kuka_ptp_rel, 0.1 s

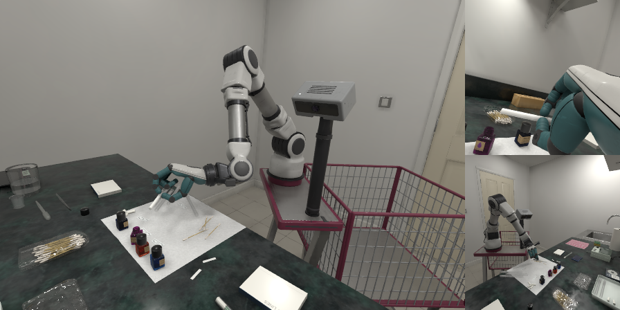R joints -30 38 34 123 43 -82 -13, 728 359 86, 68 35 -64, 71 -8 71, 0, tips 17 36 106, 19 54 108, 6 43 69, -10 41 61. Camera 547 924 379, -2 -96 -29, -100 1 4

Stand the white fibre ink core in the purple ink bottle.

PTP_REL {A1 -0.79, A2 -0.10, A3 -1.19, A4 -0.38, A5 -1.17, A6 -0.08, A7 -3.03}
